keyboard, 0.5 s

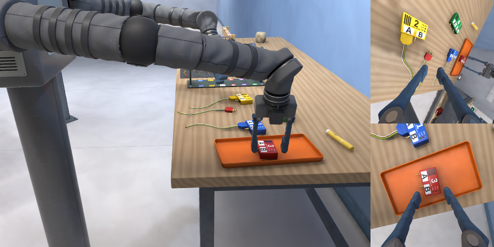R 222 461 834, 3 96 26, 100 0 -9, 66. L 127 393 1260, 19 78 -59, 24 -62 -75, 26. Camera 1308, -1 42 91, 100 3 0

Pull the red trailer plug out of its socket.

R> a26 r51 s15
